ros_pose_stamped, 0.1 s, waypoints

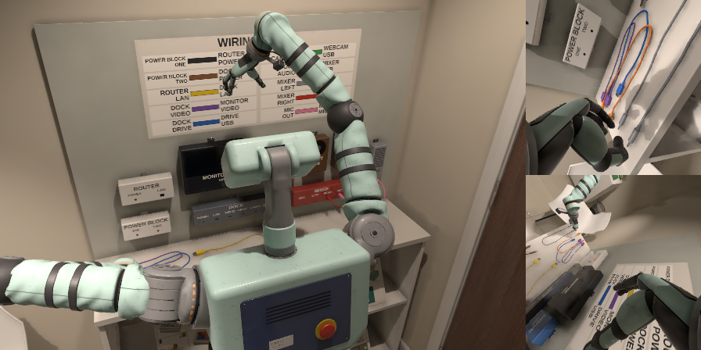R 534 -81 606, 44 -29 -85, 27 94 -19, 81, tips 13 -10 103, 18 89 104, 3 90 105. L 417 373 39, 0 36 -93, -100 1 0, 8, tips 14 -25 91, 15 -54 91, 5 -36 62. Base. Camera -508 248 921, 82 -30 -48, -34 -94 1
right_pose: {position: {x: 0.5343, y: -0.0809, z: 0.6058}, orientation: {x: 0.110, y: 0.955, z: -0.126, w: 0.246}}
right_gripper: {position: 0.0806}
right_thumb: {thumb_x: 0.0126, thumb_y: -0.0104, thumb_z: 0.1033}
right_index: {index_x: 0.0178, index_y: 0.0890, index_z: 0.1043}
right_middle: {middle_x: 0.0034, middle_y: 0.0896, middle_z: 0.1053}
left_pose: {position: {x: 0.4166, y: 0.3732, z: 0.0390}, orientation: {x: -0.690, y: 0.701, z: 0.129, w: 0.128}}
left_gripper: {position: 0.0080}
left_thumb: {thumb_x: 0.0145, thumb_y: -0.0247, thumb_z: 0.0906}
left_index: {index_x: 0.0147, index_y: -0.0542, index_z: 0.0914}
left_middle: {middle_x: 0.0053, middle_y: -0.0364, middle_z: 0.0622}
base: {forward: 0.0000, left: 0.0000, turn_left: 0.000}

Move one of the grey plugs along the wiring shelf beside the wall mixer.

right_pose: {position: {x: 0.5346, y: -0.0809, z: 0.6058}, orientation: {x: 0.115, y: 0.955, z: -0.122, w: 0.243}}
right_thumb: {thumb_x: 0.0126, thumb_y: -0.0103, thumb_z: 0.1033}
left_pose: {position: {x: 0.4127, y: 0.3735, z: 0.0212}, orientation: {x: -0.690, y: 0.701, z: 0.128, w: 0.128}}
left_gripper: {position: 0.0083}
left_thumb: {thumb_x: 0.0146, thumb_y: -0.0243, thumb_z: 0.0906}
left_index: {index_x: 0.0142, index_y: -0.0543, index_z: 0.0917}
left_middle: {middle_x: 0.0053, middle_y: -0.0364, middle_z: 0.0623}
base: {forward: 0.0000, left: 0.0004, turn_left: 0.000}
